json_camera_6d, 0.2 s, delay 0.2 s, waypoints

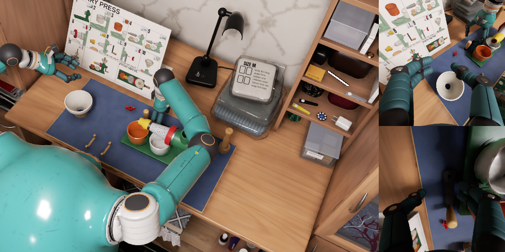R -102 -33 1666, -8 54 84, -43 74 -51, 61, tips 0 -40 145, 12 39 147, -12 38 147. L -403 -196 1548, 68 12 72, 36 80 -48, 34, tips 0 26 145, 12 -25 147, -12 -25 146. Base. Camera 1442, 8 -54 -84
{"right": {"position": [-0.102, -0.033, 1.666], "rotation": [0.899, 0.401, -0.175, -0.432, 0.743, -0.511], "gripper": 0.061, "thumb": [0.000, -0.040, 0.145], "index": [0.012, 0.039, 0.147], "middle": [-0.012, 0.038, 0.147]}, "left": {"position": [-0.403, -0.196, 1.548], "rotation": [0.632, -0.590, -0.502, 0.365, 0.798, -0.479], "gripper": 0.034, "thumb": [0.000, 0.026, 0.145], "index": [0.012, -0.025, 0.147], "middle": [-0.012, -0.025, 0.146]}, "base": [0.000, 0.000, 0.000]}

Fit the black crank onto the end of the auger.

{"right": {"position": [-0.105, -0.021, 1.685], "rotation": [0.899, 0.402, -0.175, -0.432, 0.744, -0.509], "gripper": 0.052, "thumb": [0.000, -0.035, 0.145], "index": [0.012, 0.034, 0.147], "middle": [-0.012, 0.033, 0.147]}, "left": {"position": [-0.403, -0.196, 1.547], "rotation": [0.632, -0.590, -0.502, 0.365, 0.798, -0.479], "gripper": 0.034, "thumb": [0.000, 0.026, 0.145], "index": [0.012, -0.026, 0.147], "middle": [-0.012, -0.025, 0.147]}, "base": [0.000, 0.000, 0.000]}
